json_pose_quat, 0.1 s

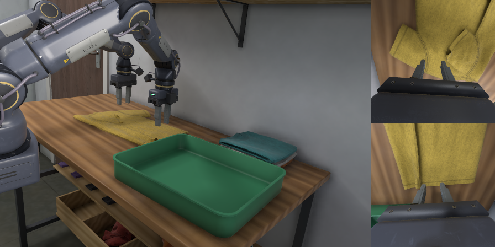R 591 -159 71, 0 0 -100, 99 11 0, 36. L 646 158 71, 0 0 -100, -99 -11 0, 40. Base. Camera -106 -903 392, 71 64 -30, 69 -72 8
{"right": {"position": [0.591, -0.159, 0.071], "rotation": [0.001, -0.666, -0.746, 0.000], "gripper": 0.036}, "left": {"position": [0.646, 0.158, 0.071], "rotation": [0.001, -0.745, 0.668, 0.002], "gripper": 0.040}, "base": [0.000, 0.000, 0.000]}

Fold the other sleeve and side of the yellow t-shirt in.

{"right": {"position": [0.590, -0.159, 0.072]}, "left": {"position": [0.645, 0.159, 0.071]}, "base": [0.002, 0.000, -0.003]}
